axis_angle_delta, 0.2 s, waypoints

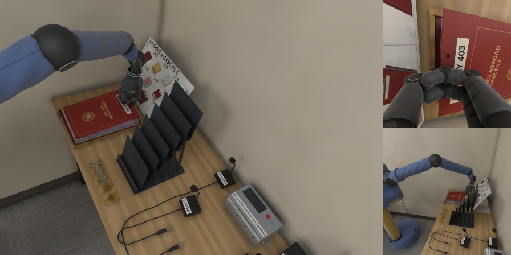R 739 -802 42, -10 14 -99, -53 83 17, 0, tips 0 3 161, 15 -26 119, -15 -26 118. Base. Camera -247 -946 1014, 67 -13 -73, -1 -98 18

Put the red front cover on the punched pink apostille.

position: 0.0 0.0 -0.2; rotation: 0.93 -0.36 0.01 0.2; thumb: 0.0 1.3 -1.1; index: 0.0 -0.2 0.1; middle: 0.0 -0.2 0.0
base: 0.0 0.0 0.0
